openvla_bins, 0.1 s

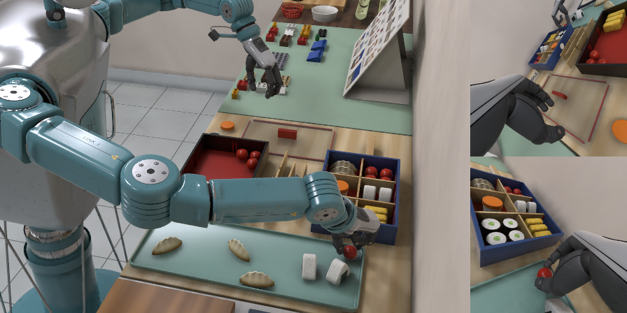R 225 178 1101, -6 71 70, 95 -18 26, 11, tips 15 29 124, 15 65 125, 7 44 69. L 70 -178 1489, 0 83 55, -72 -38 58, 40, tips 15 -20 124, 21 -74 125, 4 -74 125. Base. Camera 1590, -1 -83 -55

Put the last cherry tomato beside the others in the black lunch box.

128 120 123 129 128 128 0 128 128 128 128 128 128 128 128 128 128 128 128 128 128 128 106 128 128 128 128 128 128 128 128 128 128 128 128
